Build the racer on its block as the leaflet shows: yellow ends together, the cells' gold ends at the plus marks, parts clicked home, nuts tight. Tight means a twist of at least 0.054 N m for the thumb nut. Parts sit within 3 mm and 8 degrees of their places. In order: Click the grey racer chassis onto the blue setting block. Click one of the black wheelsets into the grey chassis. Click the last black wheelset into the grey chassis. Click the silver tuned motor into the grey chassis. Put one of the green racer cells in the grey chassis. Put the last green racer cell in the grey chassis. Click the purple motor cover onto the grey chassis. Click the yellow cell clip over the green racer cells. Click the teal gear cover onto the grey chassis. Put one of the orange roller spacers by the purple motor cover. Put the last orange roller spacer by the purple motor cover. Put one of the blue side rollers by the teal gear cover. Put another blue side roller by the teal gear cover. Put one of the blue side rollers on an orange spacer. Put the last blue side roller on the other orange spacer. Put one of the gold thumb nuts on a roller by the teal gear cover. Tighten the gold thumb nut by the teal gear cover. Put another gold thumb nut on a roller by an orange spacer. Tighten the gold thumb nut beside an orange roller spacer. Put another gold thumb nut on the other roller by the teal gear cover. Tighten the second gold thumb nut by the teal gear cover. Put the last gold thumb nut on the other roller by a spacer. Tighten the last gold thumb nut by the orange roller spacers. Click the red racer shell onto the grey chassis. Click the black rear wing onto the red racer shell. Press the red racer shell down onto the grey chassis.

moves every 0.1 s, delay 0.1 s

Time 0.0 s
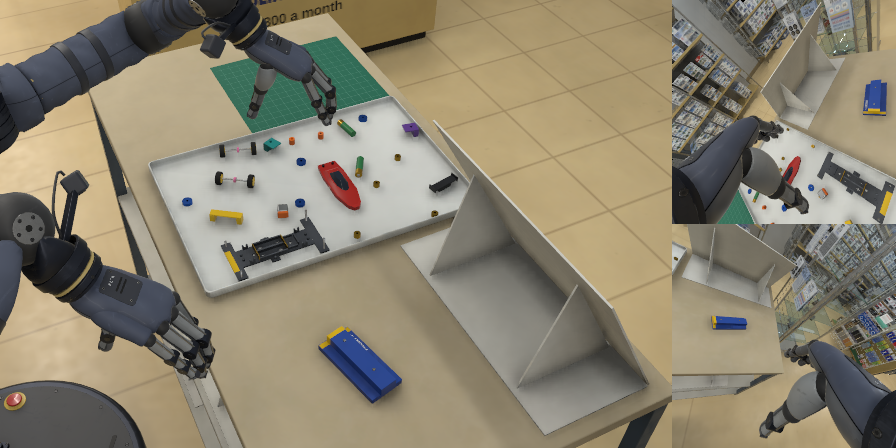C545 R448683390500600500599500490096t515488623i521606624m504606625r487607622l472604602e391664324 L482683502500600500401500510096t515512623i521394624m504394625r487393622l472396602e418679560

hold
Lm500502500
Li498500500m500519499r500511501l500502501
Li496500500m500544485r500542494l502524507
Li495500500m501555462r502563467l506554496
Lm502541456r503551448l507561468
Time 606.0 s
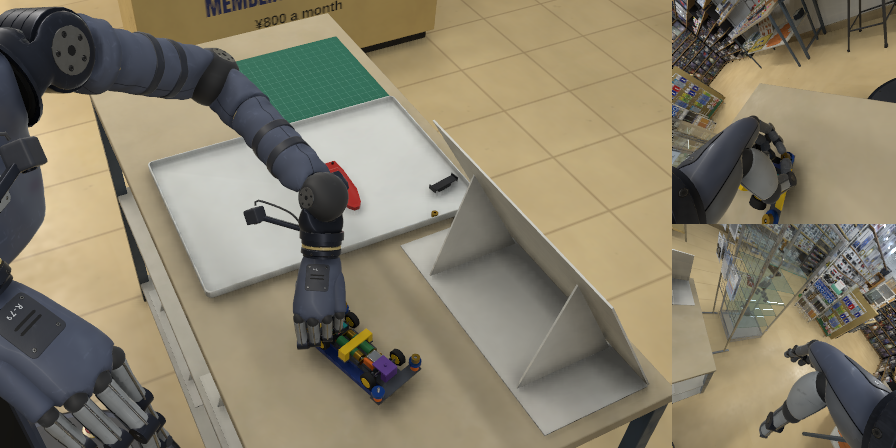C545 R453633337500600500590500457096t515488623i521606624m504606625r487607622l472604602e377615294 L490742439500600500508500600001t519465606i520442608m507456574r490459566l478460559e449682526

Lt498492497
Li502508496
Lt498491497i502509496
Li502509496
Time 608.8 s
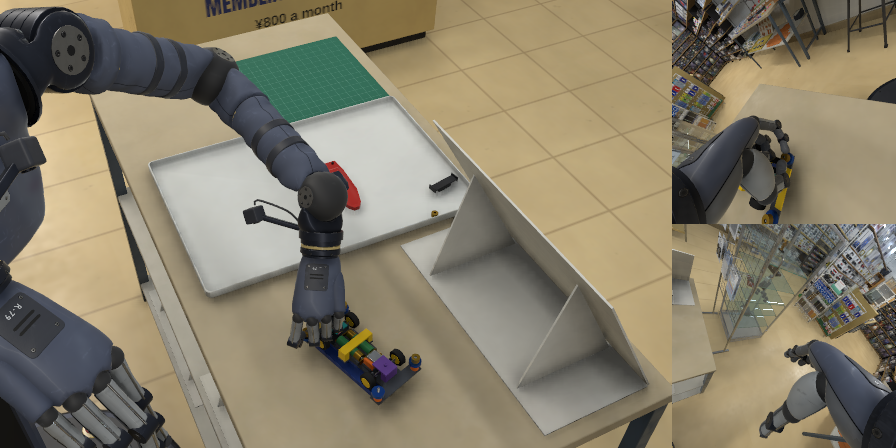C545 R453633337500600500590500457096t515488623i521606624m504606625r487607622l472604602e377615294 L490742439500600500508500600000t510463606i526444608m507456574r490459566l478460559e449682526

Lt498503500i502497500
Lt503503500i498496500
Lt508503500i493496500
Lt510503500i490497500
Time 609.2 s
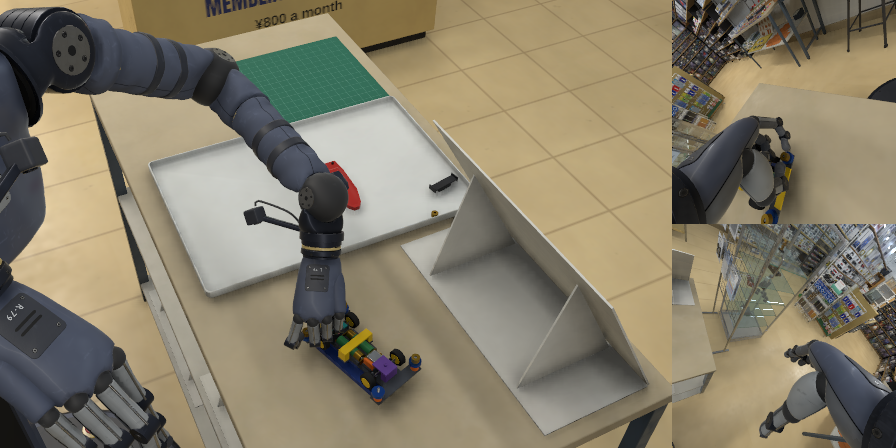C545 R453633337500600500590500457096t515488623i521606624m504606625r487607622l472604602e377615294 L490742439500600500508500600004t512467606i525439608m507456574r490459566l478460559e449682526

Lt508501500i493499500
Lt504497499i497504499
Lt501493499i500508498
Lt500491498i501510497
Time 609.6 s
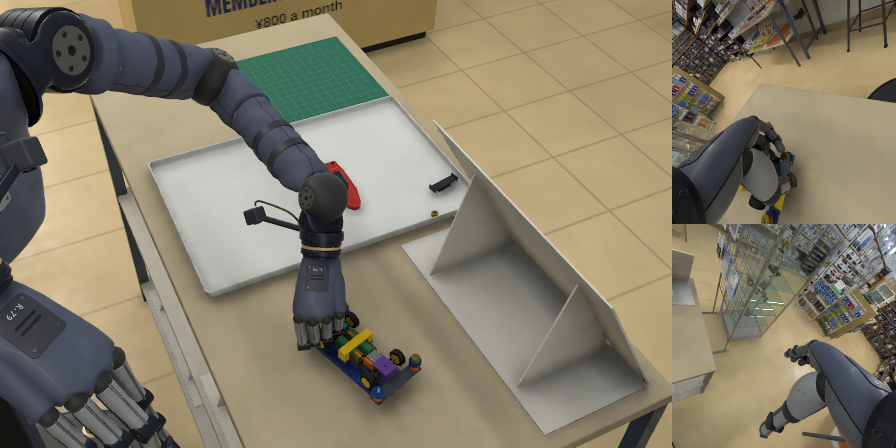C545 R453633337500600500590500457096t515488623i521606624m504606625r487607622l472604602e377615294 L490742439500600500508500600003t519466605i519440607m507456574r490459566l478460559e449682526

Lt498493498i501508497
Li502508497
Lt498493497i502508496
Lt498492497
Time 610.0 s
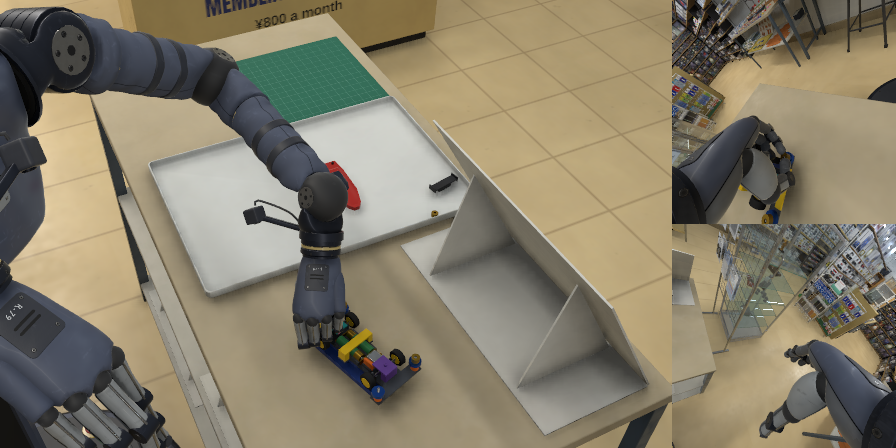C545 R453633337500600500590500457096t515488623i521606624m504606625r487607622l472604602e377615294 L490742439500600500508500600001t518465606i519442608m507456574r490459566l478460559e449682526

Li502508496
Lt498491497i503509496
Lt498491496
hold
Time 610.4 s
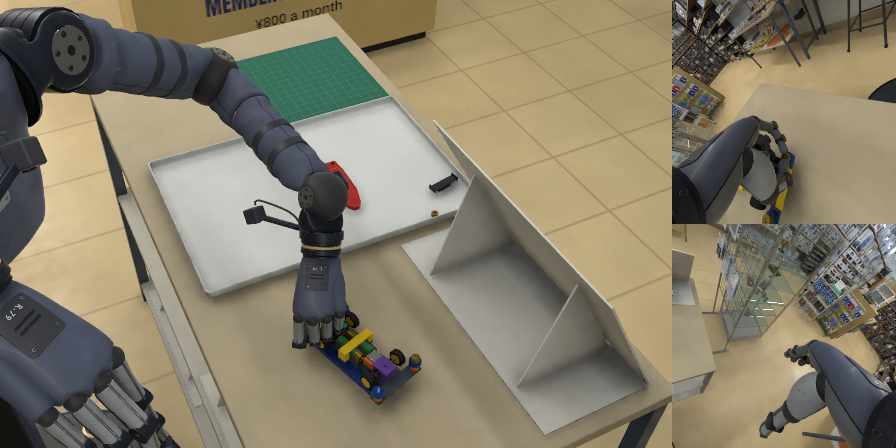C545 R453633337500600500590500457096t515488623i521606624m504606625r487607622l472604602e377615294 L490742439500600500508500600000t514464607i525443608m507456574r490459566l478460559e449682526

Lt500491496i498509495
Lt498500500i502501500
Lt496502500i503498500
Lt497503500i503496500
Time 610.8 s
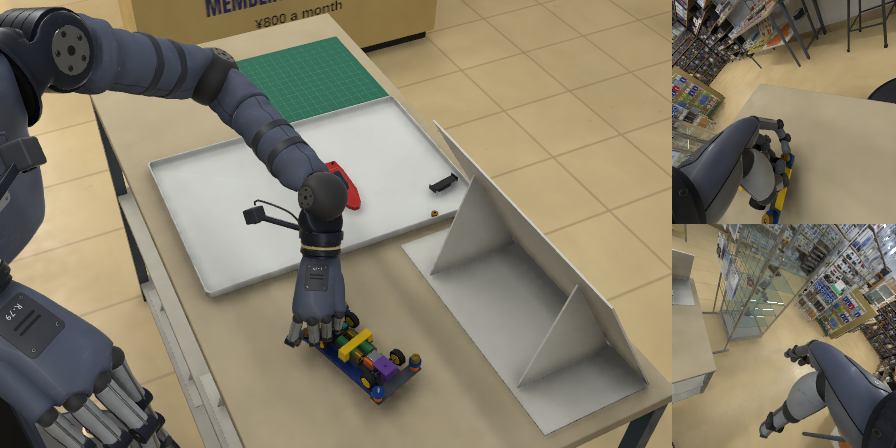C545 R453633337500600500590500457096t515488623i521606624m504606625r487607622l472604602e377615294 L490742439500600500508500600000t510463606i527444608m507456574r490459566l478460559e449682526

Lt500503500i499495500
Lt506503500i495495500
Lt510503500i491496500
Lt510502500i492498500
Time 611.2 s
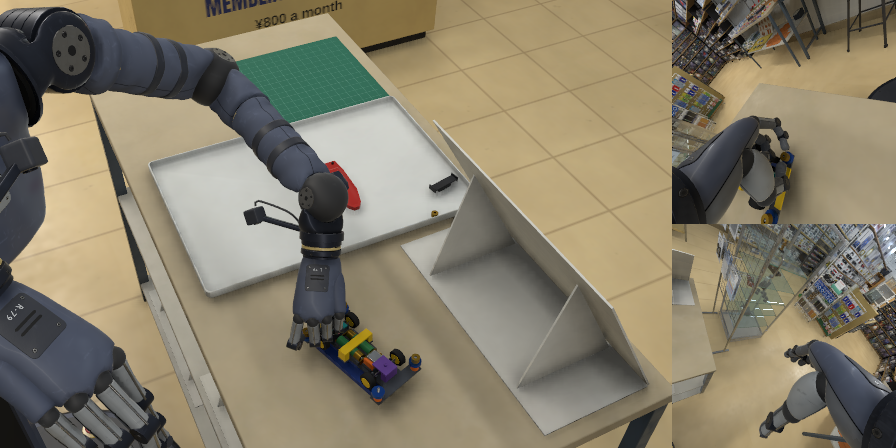C545 R453633337500600500590500457096t515488623i521606624m504606625r487607622l472604602e377615294 L490742439500600500508500600004t512467606i525439608m507456574r490459566l478460559e449682526

Lt506499499i495502499
Lt502495499i499507498
Lt500491498i501511497
Lt498492498i501510497
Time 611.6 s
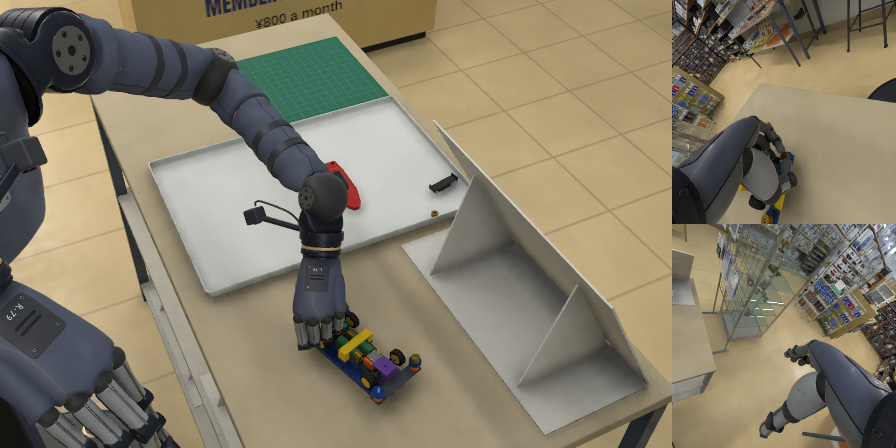C545 R453633337500600500590500457096t515488623i521606624m504606625r487607622l472604602e377615294 L490742439500600500508500600002t520465606i519442607m507456574r490459566l478460559e449682526

hold
Lt498492497i502508496
Lt498492496
Lt498492496i503508496
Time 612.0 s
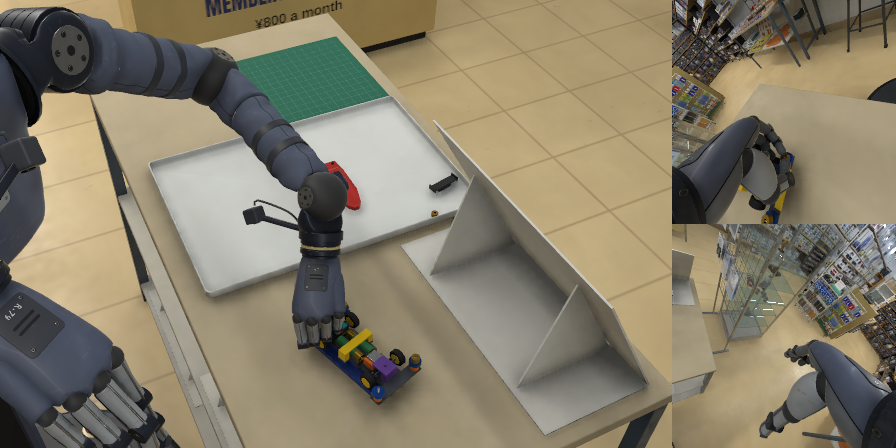C545 R453633337500600500590500457096t515488623i521606624m504606625r487607622l472604602e377615294 L490742439500600500508500600001t517465607i519442608m507456574r490459566l478460559e449682526

Lt498491496
Li502509496
Lt499491497i501509496
Lt499490497
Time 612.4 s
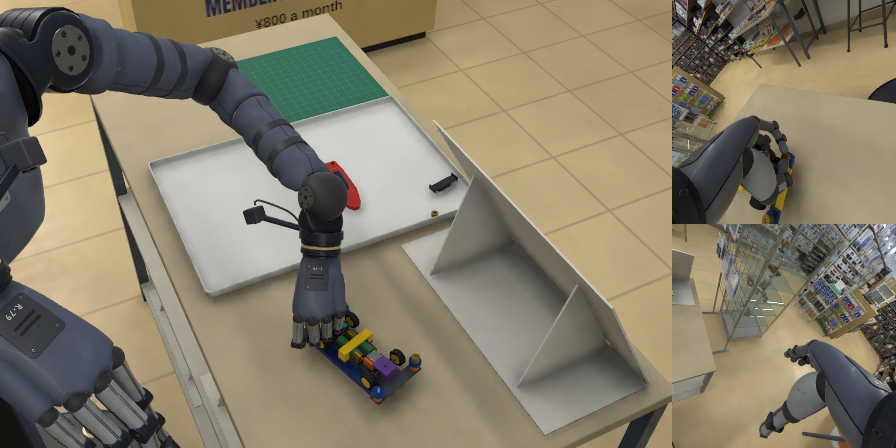C545 R453633337500600500590500457096t515488623i521606624m504606625r487607622l472604602e377615294 L490742439500600500508500600000t515464607i524443608m507456574r490459566l478460559e449682526

Lt496498500i502502500
Lt494501499i502499499
Lt494502499i503497499
Lt498503499i501496499
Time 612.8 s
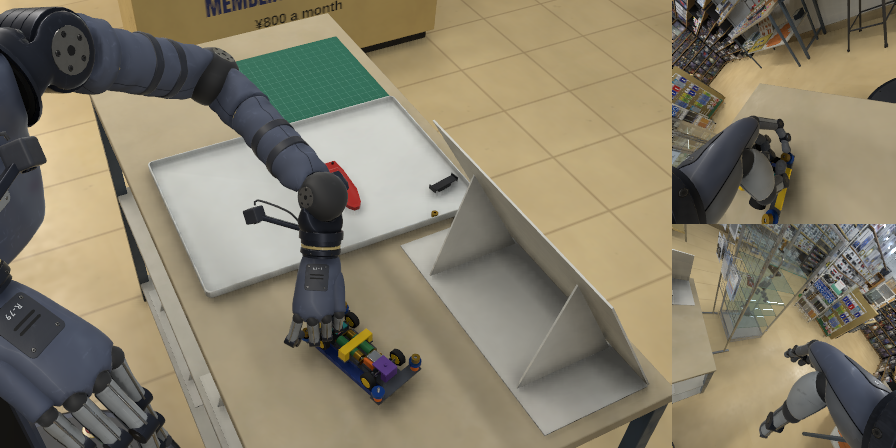C545 R453633337500600500590500457096t515488623i521606624m504606625r487607622l472604602e377615294 L490742439500600500508500600000t510464606i527444608m507456574r490459566l478460559e449682526

Lt504503500i497495500
Lt509503500i492496500
Lt511502500i491497500
Lt507500500i493500500
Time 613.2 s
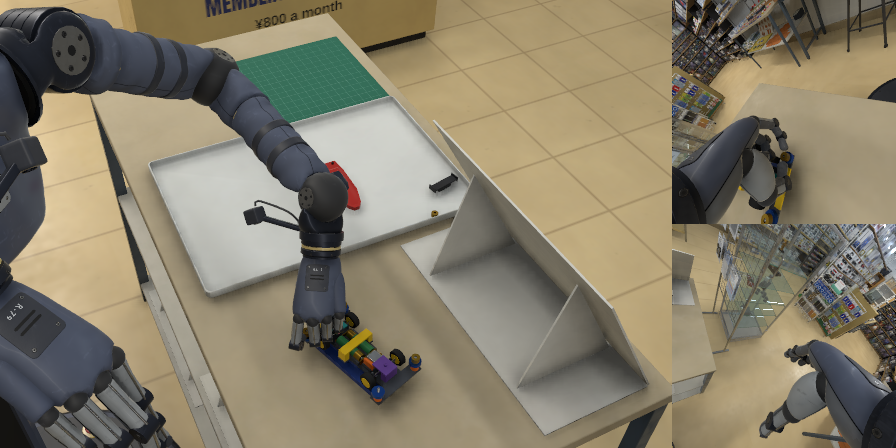C545 R453633337500600500590500457096t515488623i521606624m504606625r487607622l472604602e377615294 L490742439500600500508500600006t516468606i521438607m507456574r490459566l478460559e449682526

Lt503497499i497505499
Lt501492498i501510498
Lt500491497i502511497
Lt498493498
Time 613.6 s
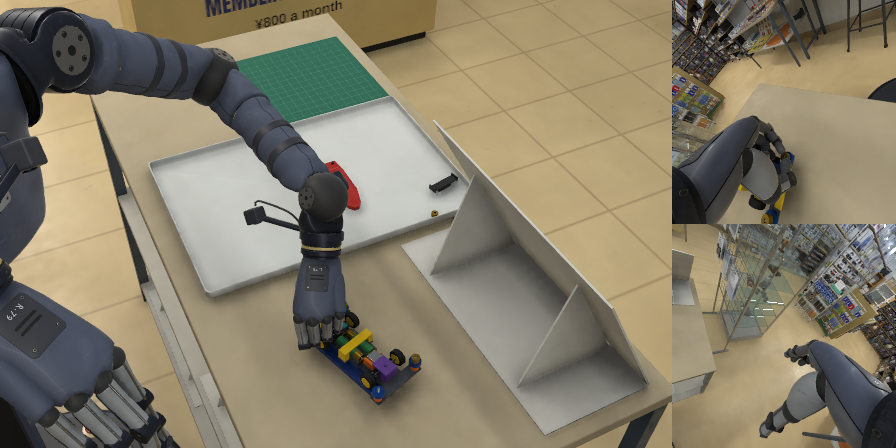C545 R453633337500600500590500457096t515488623i521606624m504606625r487607622l472604602e377615294 L490742439500600500508500600002t520465606i519442607m507456574r490459566l478460559e449682526

Lt498492497
Li502508496
Lt497492496
Li503509496
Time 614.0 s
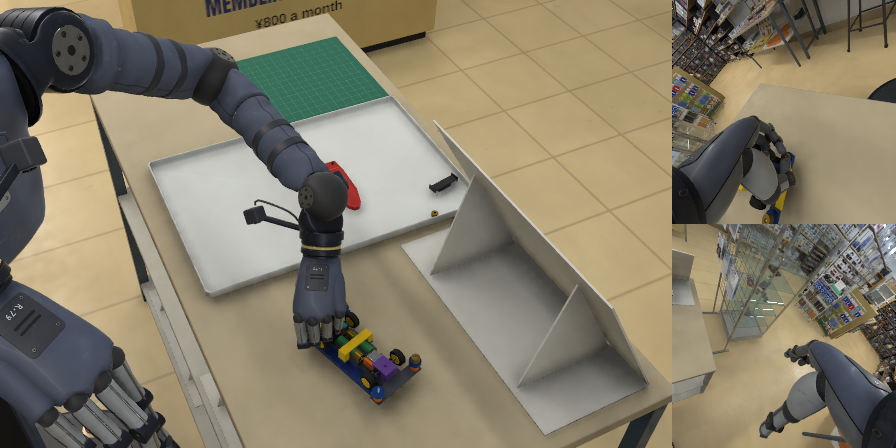C545 R453633337500600500590500457096t515488623i521606624m504606625r487607622l472604602e377615294 L490742439500600500507500600001t518465606i520442608m507456574r490459566l478460559e449682526

Lt497491497
hold
Lt498490496i499509495
Lt499490496
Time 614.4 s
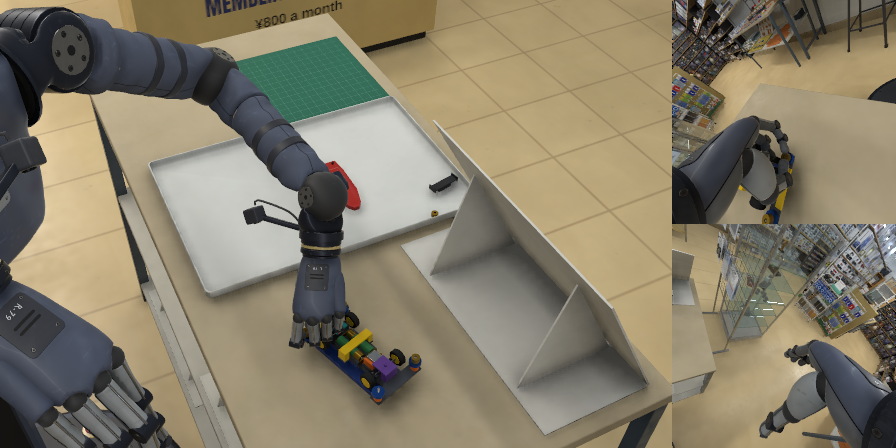C545 R453633337500600500590500457096t515488623i521606624m504606625r487607622l472604602e377615294 L490742439500600500508500600000t515464607i525443608m507456574r490459566l478460559e449682526

Lt495500499i503501499
Lt493502499i503497499
Lt495502500
Lt501503500i499495500
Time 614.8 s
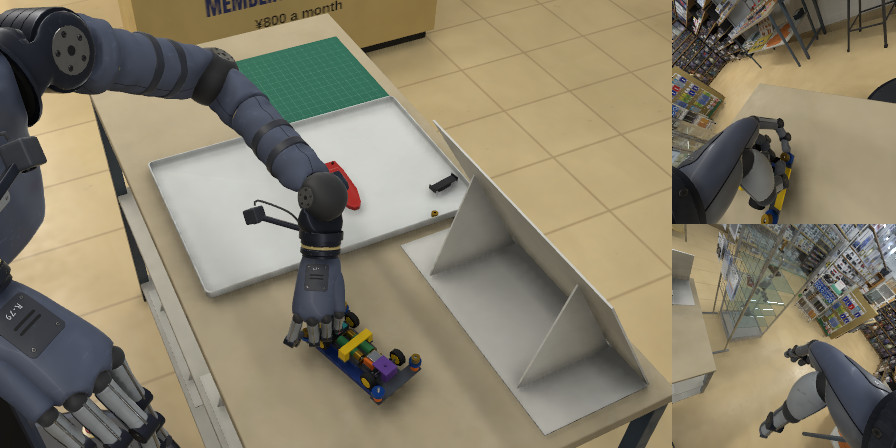C545 R453633337500600500590500457096t515488623i521606624m504606625r487607622l472604602e377615294 L490742439500600500508500600001t508465606i528442607m507456574r490459566l478460559e449682526

Lt507503500i494496500
Lt510503500i491497500
Lt509501500i492499500
Lt505498499i496503499
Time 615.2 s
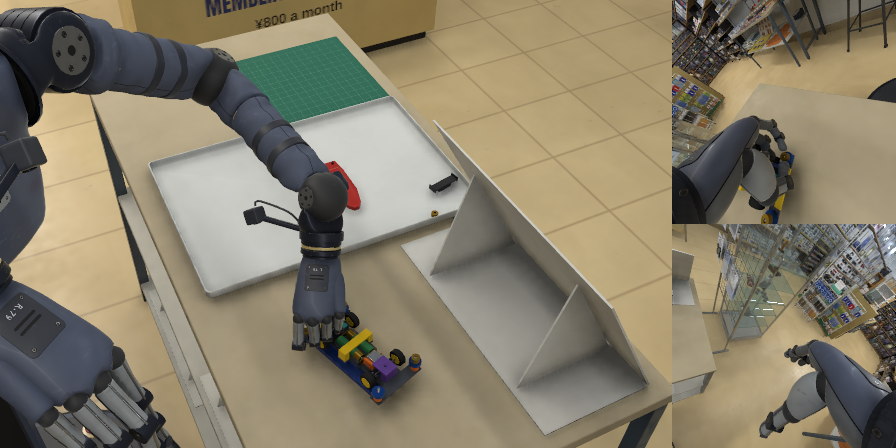C545 R453633337500600500590500457096t515488623i521606624m504606625r487607622l472604602e377615294 L490742439500600500508500600006t518468606i520438607m507456574r490459566l478460559e449682526

Lt502494498i500508498
Lt500491497i501510497
Lt498492498i501509498
hold
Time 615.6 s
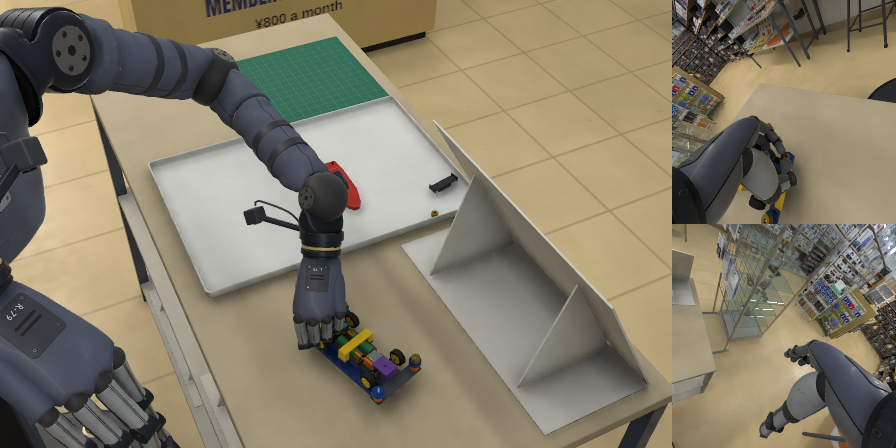C545 R453633337500600500590500457096t515488623i521606624m504606625r487607622l472604602e377615294 L490742439500600500508500600001t519465606i518442607m507456574r490459566l478460559e449682526

Lt498492497i502508496
Lt498492496
Lt497491496i503508496
Lt497491496
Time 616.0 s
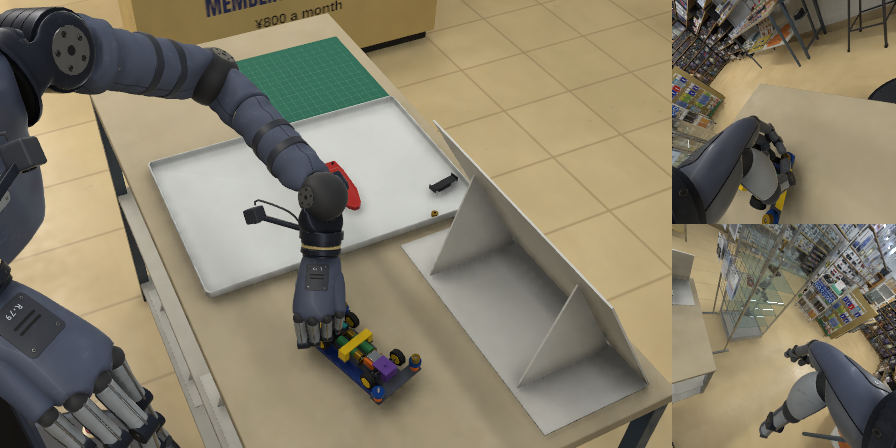C545 R453633337500600500590500457096t515488623i521606624m504606625r487607622l472604602e377615294 L490742439500600500507500600001t518465606i520442608m507456574r490459566l478460559e449682526

Lt496490497i502509496
Li501509496
hold
Lt496499499i503502499
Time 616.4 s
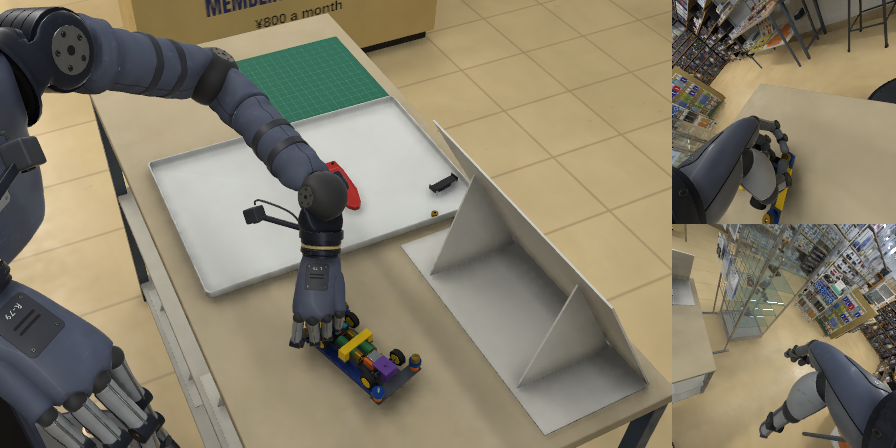C545 R453633337500600500590500457096t515488623i521606624m504606625r487607622l472604602e377615294 L490742439500600500507500600000t514464607i525443609m507456574r490459566l478460559e449682526

Lt494501499i503499499
Lt494502499i503497499
Lt499503500i500496500
Lt505503500i496495500
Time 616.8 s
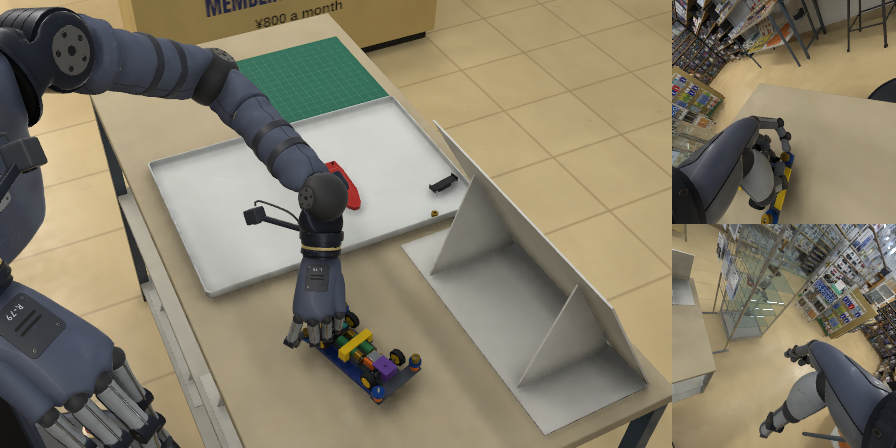C545 R453633337500600500590500457096t515488623i521606624m504606625r487607622l472604602e377615294 L490742439500600500508500600002t508465606i528441608m507456574r490459566l478460559e449682526

Lt510503500i492496500
Lt510502500i491498500
Lt506500500i494501500
Lt502496499i498506499
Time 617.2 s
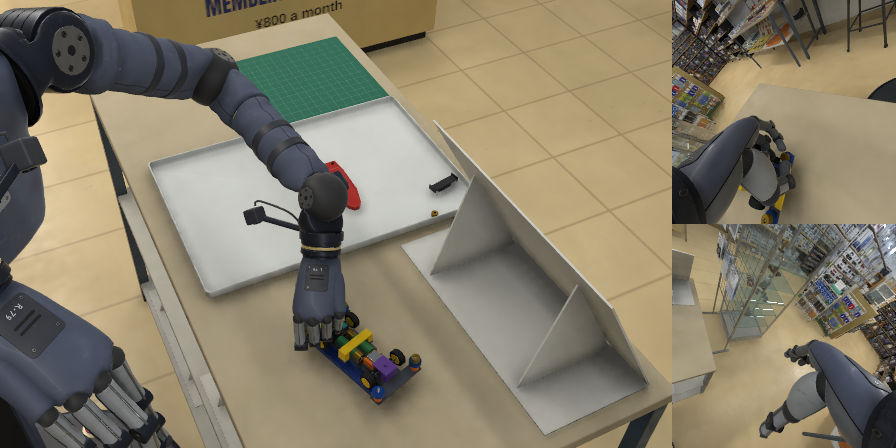C545 R453633337500600500590500457096t515488623i521606624m504606625r487607622l472604602e377615294 L490742439500600500508500600006t518468606i519438608m507456574r490459566l478460559e449682526

Lt501492497i501510497
Lt499491497i502510496
hold
Lt498492497
Li502508496
Lt497492497
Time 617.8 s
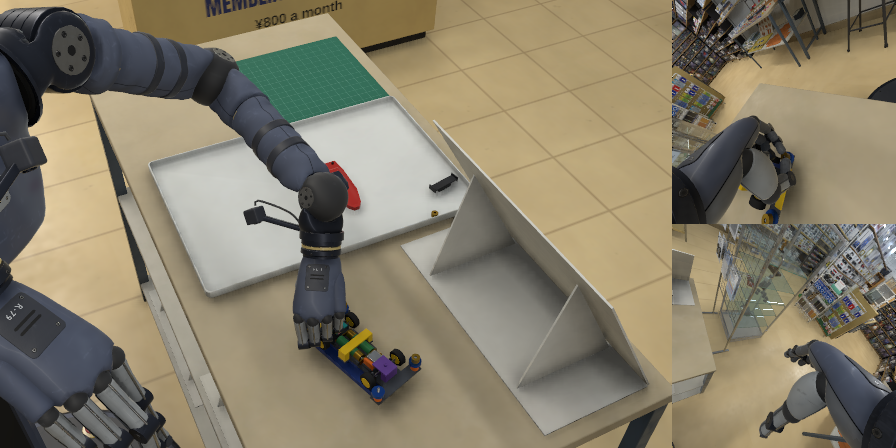C545 R453633337500600500590500457096t515488623i521606624m504606625r487607622l472604602e377615294 L490742439500600500508500600001t519465606i519442608m507456574r490459566l478460559e449682526

Li503509496
Lt497491496
Lt497491496
Lt497490496i499509495
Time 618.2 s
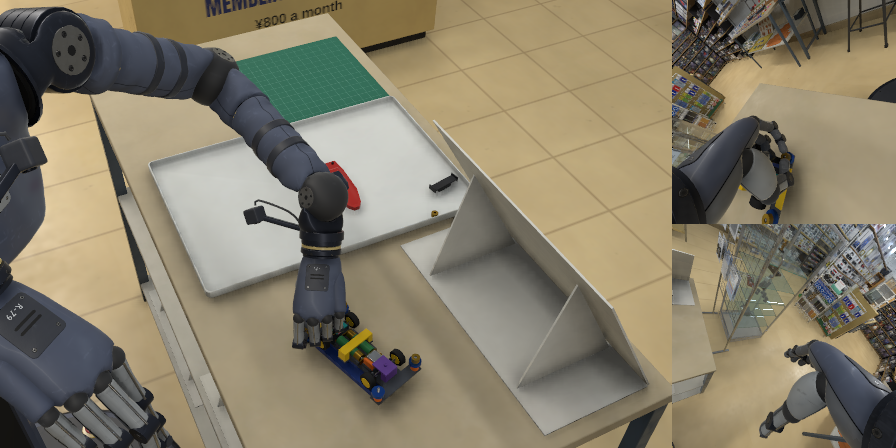C545 R453633337500600500590500457096t515488623i521606624m504606625r487607622l472604602e377615294 L490742439500600500507500600000t516464607i524442608m507456574r490459566l478460559e449682526

Lt495498500i502503499
Lt495500500i504501499
Lt495502499i504498499
Lt498503500i502497500
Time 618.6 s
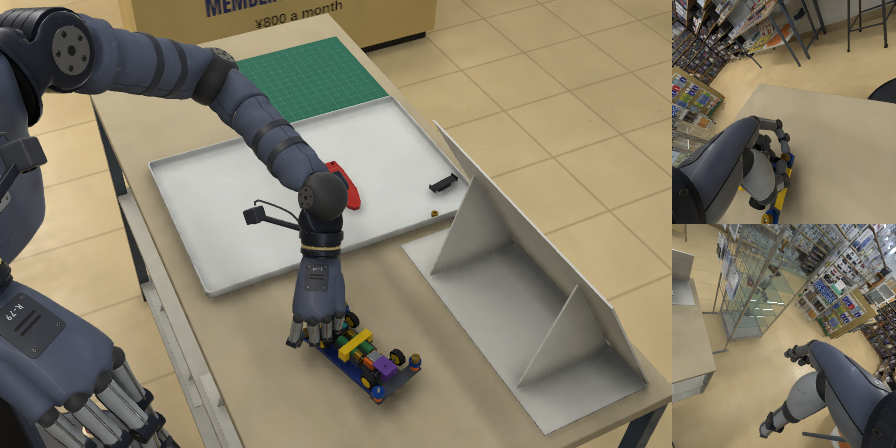C545 R453633337500600500590500457096t515488623i521606624m504606625r487607622l472604602e377615294 L490742439500600500508500600000t510463606i527444608m507456574r490459566l478460559e449682526

L500500500t503503500i498495500
Lt508503500i493496500
Lt510503500i490497500
Lt508501500i493500500
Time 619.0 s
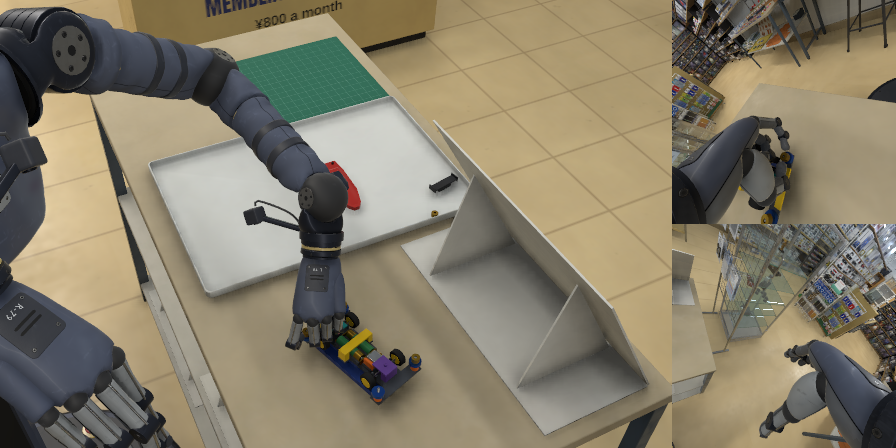C545 R453633337500600500590500457096t515488623i521606624m504606625r487607622l472604602e377615294 L490742439500600500508500600005t514467606i524438608m507456574r490459566l478460559e449682526

Lt504497499i497504499
Lt501493498i500509498
Lt500491497i501510497
Lt498492497
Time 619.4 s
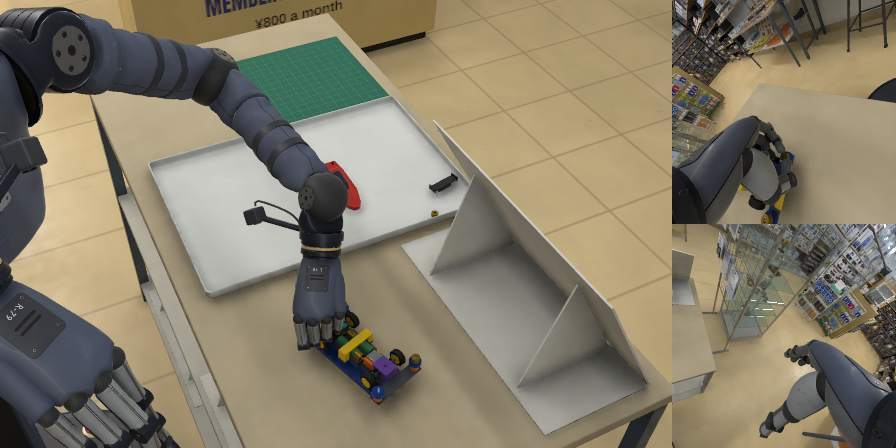C545 R453633337500600500590500457096t515488623i521606624m504606625r487607622l472604602e377615294 L490742439500600500508500600001t520465606i518442607m507456574r490459566l478460559e449682526

hold
Li502508496
Lt497492497i503508496
hold
Lt496491497i502509496
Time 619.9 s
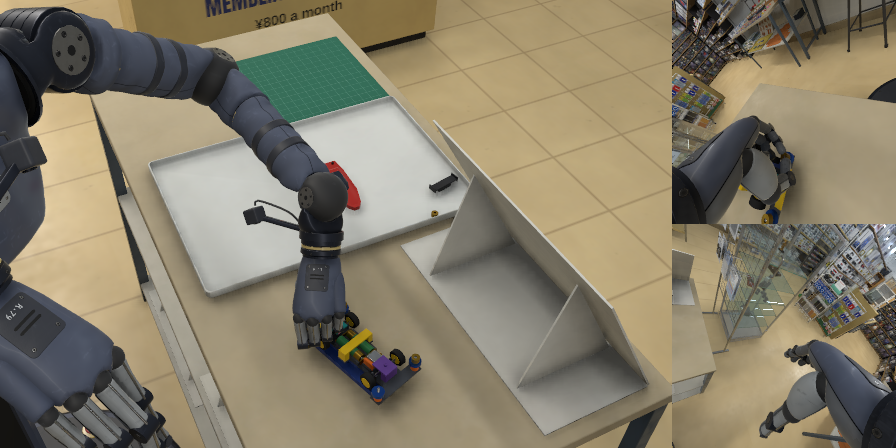C545 R453633337500600500590500457096t515488623i521606624m504606625r487607622l472604602e377615294 L490742439500600500507500600001t518465606i521442608m507456574r490459566l478460559e449682526

Li501509496
Lt497490497
Lt498490496i499509495
Lt495499499i502501499
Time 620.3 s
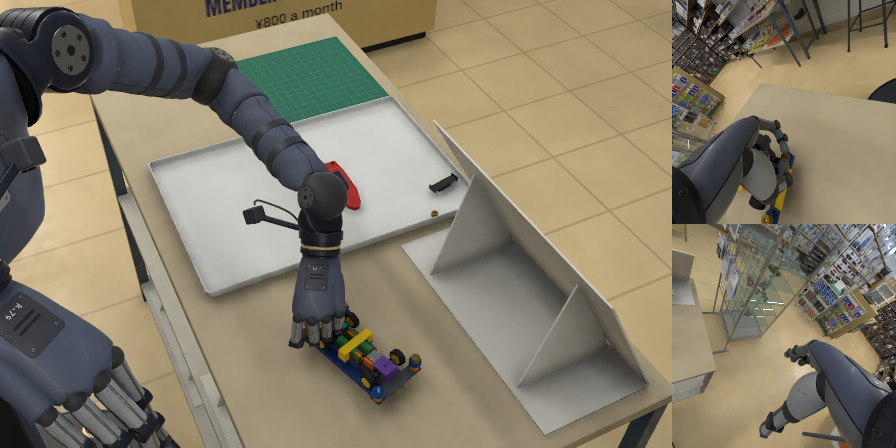C545 R453633337500600500590500457096t515488623i521606624m504606625r487607622l472604602e377615294 L490742439500600500507500600000t515464607i524443609m507456574r490459566l478460559e449682526

Lt494502499i504499499
Li503497499
Lt500503500i500496500
L500499500t506503500i495496500
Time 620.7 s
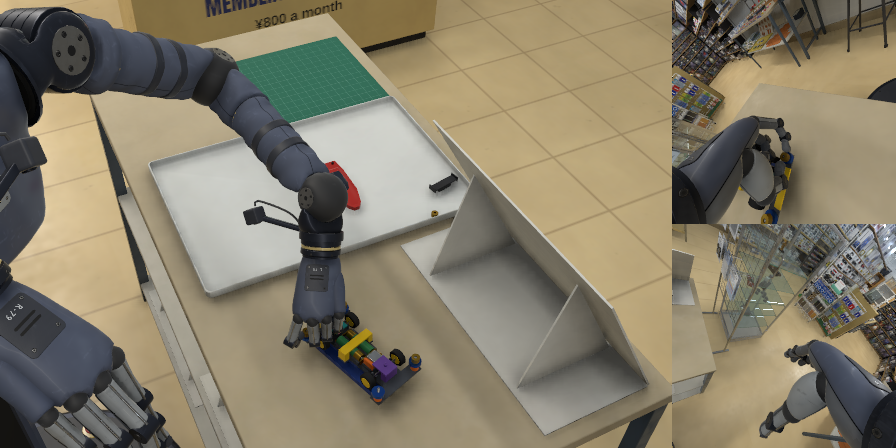C545 R453633337500600500590500457096t515488623i521606624m504606625r487607622l472604602e377615294 L490742439500600500508500600001t508465606i528442607m507456574r490459566l478460559e449682526

Lt510503500i491496500
Lt510502500i492498500
Lt506499499i495502499
Lt502495498i499507498
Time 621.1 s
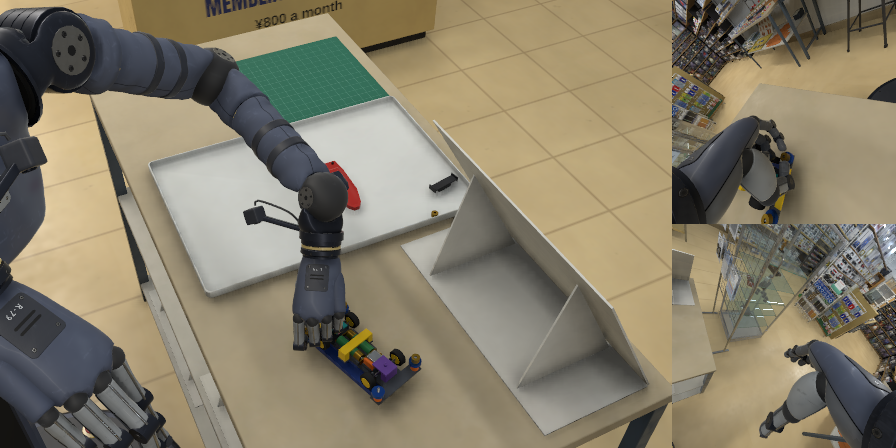C545 R453633337500600500590500457096t515488623i521606624m504606625r487607622l472604602e377615294 L490742439500600500508500600006t519468606i519438607m507456574r490459566l478460559e449682526

Lt500491497i501510497
Lt498492498i501509497
hold
Li502508497
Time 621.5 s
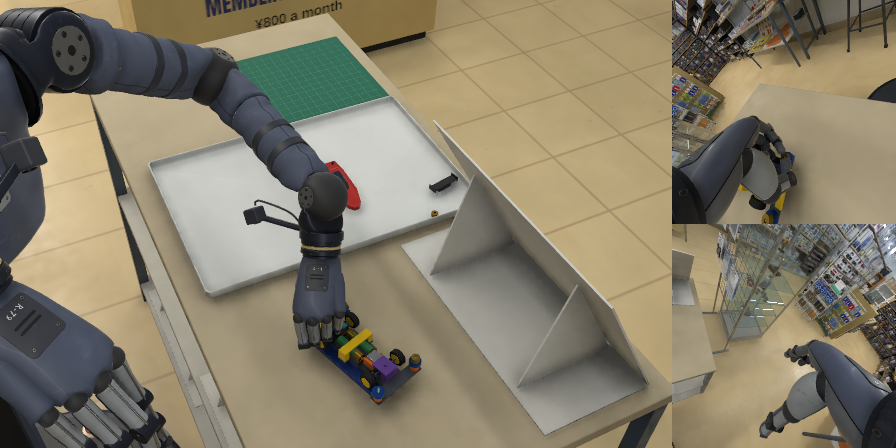C545 R453633337500600500590500457096t515488623i521606624m504606625r487607622l472604602e377615294 L490742439500600500508500600001t519465606i518442607m507456574r490459566l478460559e449682526

Lt498492497
Lt497492496i503508496
Lt496491496
Li502509496
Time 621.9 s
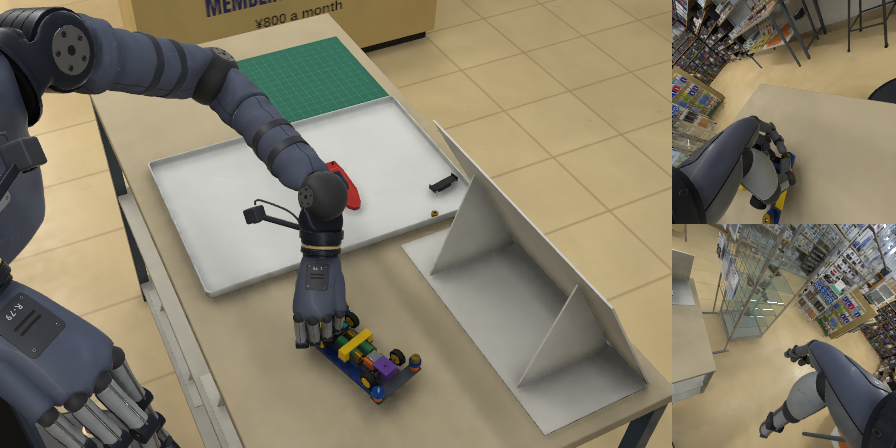C545 R453633337500600500590500457096t515488623i521606624m504606625r487607622l472604602e377615294 L490742439500600500507500600001t518465606i521442608m507456574r490459566l478460559e449682526

Lt496491497
Lt497490497i500510496
Lt494498500i502502499
Lt493501499i503499499
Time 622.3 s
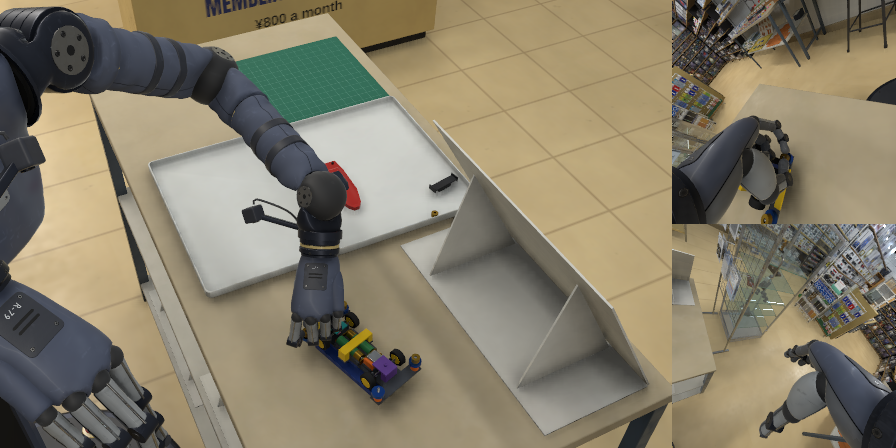C545 R453633337500600500591500457096t515488623i521606624m504606625r487607622l472604602e377615294 L490741440500600500508500600000t515463607i525445608m507456574r490459566l478460559e449682527

Lt493502499i504497499
Lt498503500i502496500
L500499500t504503500i497495500
Lt509503500i492496500
